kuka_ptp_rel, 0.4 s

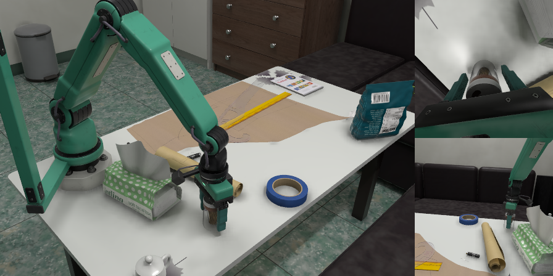R joints 27 31 110 39 -57, 390 -200 532, 0 0 -100, -50 87 0, 76. Camera 406 -965 1230, -3 85 -53, 100 4 0

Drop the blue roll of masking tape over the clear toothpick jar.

PTP_REL {A1 -0.30, A2 -6.00, A3 -2.07, A4 8.10, A5 0.30}
GRIP(72.8)
